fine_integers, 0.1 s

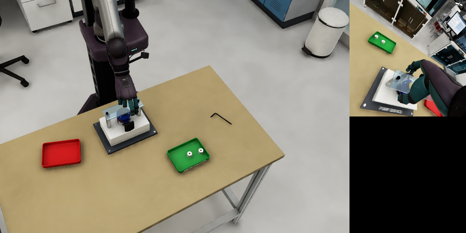R 509 -60 157, 0 0 -100, 99 -10 0, 72, tips 15 4 125, 23 90 126, 6 90 125, -10 40 66, -21 39 59. Base. Camera 1347 -325 1255, -52 29 -80, 43 90 5
50882,-5958,15731,-23316,-21025,29,7151,1499,361,12450,2341,9012,12553,593,9012,12523,-967,4030,6585,-2145,3911,5932,0,0,0

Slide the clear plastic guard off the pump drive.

50884,-5959,15742,-23321,-21029,27,6492,1499,711,12450,2341,8662,12553,593,8563,12523,-970,4038,6583,-2125,3923,5944,-6,-9,0
